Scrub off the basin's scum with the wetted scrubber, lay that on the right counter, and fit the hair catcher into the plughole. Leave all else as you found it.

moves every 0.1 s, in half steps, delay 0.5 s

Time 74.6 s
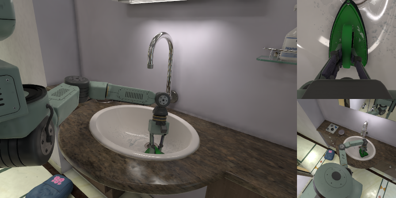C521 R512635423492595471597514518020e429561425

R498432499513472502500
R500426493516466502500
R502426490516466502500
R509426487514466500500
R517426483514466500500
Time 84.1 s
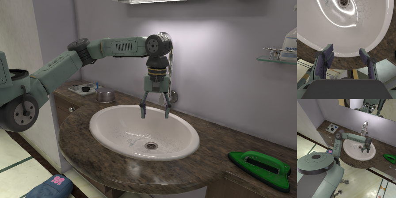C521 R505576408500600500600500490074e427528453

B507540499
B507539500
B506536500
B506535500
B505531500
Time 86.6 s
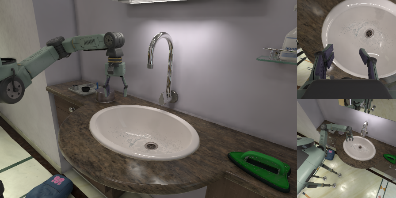C521 R460577464501600500599499487074e379531501

R437508587501508502500e418490493
R437506585503508501500e423490489
R439506585502506499500e432504490
R439508586500506500500
R439508586501506502500
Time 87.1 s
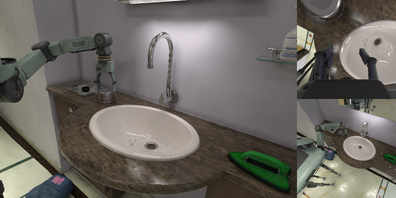C521 R443579487501600499598499481074e356537505

R441508584501506502500e450488482
R439508586500506500500e452482480
R437504587502506499500
R439506585503508501500
R439508585501508502500
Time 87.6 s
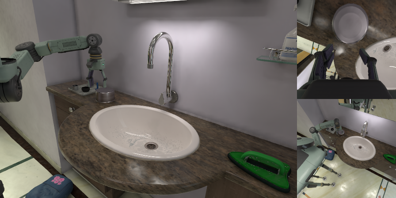C521 R426581510500600500597499474074e338539502

R441508584500506500500
R439508585502506499500
R437508587503506501500
R444506581503506501500
R465504549
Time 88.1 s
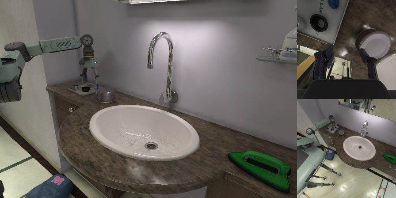C521 R410583533500600499595500467074e328539499

hold
R501500502
hold
R502504499
R504524499
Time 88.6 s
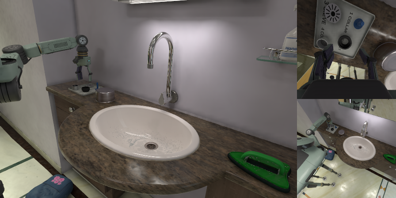C521 R395585553500600499593499463074e326542498

R504548499
R504556499
R504554501
R502544499
R502534499
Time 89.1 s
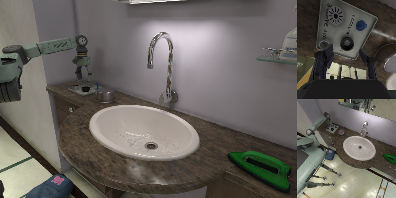C521 R395587554500600500593500463074e326543499

R500518500
hold
hold
R500498500500500500474
hold
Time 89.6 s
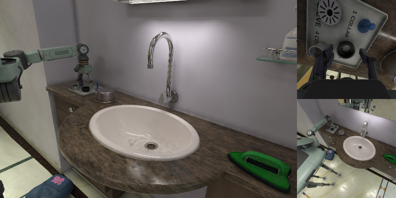C521 R396600553500600500593500463074e324549499

hold
R500500500
hold
hold
hold
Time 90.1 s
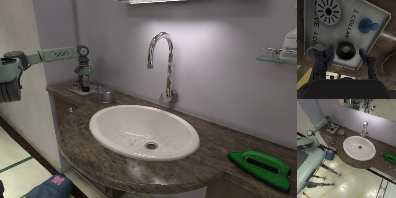C521 R396600553500600500593500463069e324549499

R500500500500500500493
R500500500500500500504
hold
hold
hold
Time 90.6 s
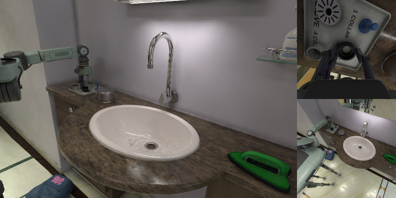C521 R396600553500600500593500463053e324549499

hold
R502462499
R505426496
R509414489
R515424483
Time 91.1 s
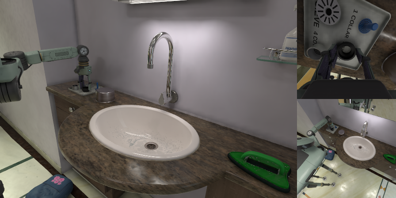C521 R396600553500600500593500463053e324549499

R528440468
R542460449
R558480431
R566494422
R570500415
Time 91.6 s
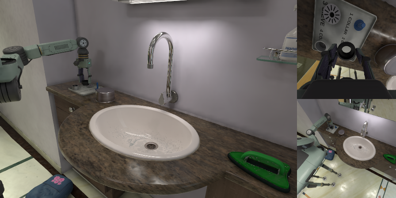C521 R398584551500600501593500463053e327541499

R571500412
R573500412
R570500415
R570500415
R573502412
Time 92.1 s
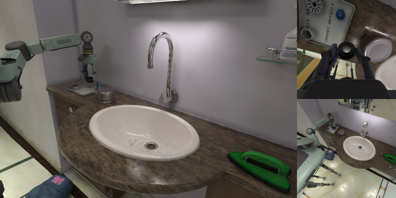C521 R413578533499600501593501463053e332536499

R572508416
R572516416
R571526421
R570538423
R569546428
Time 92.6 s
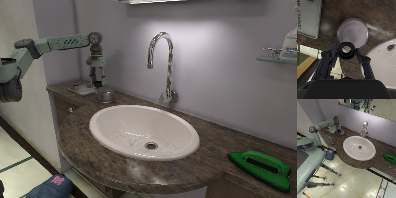C521 R432579510500600501593501463053e344533502

R568550430
R571554431
R568558436
R565564441
R565570448
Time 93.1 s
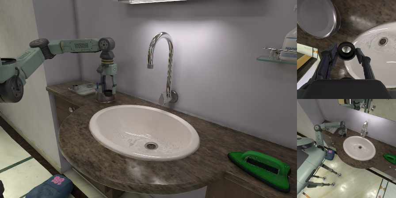C521 R451587489499600501593501463053e363534504

R565578452
R563580459
R564574463
R569566467
R574552474
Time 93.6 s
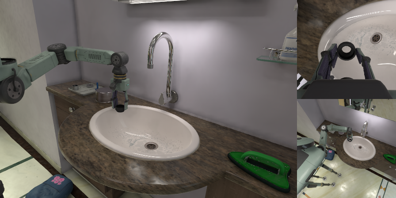C521 R470603472499600500593501463053e385540502

R577542478
R582534480
R582530482
R570532488
R554536491
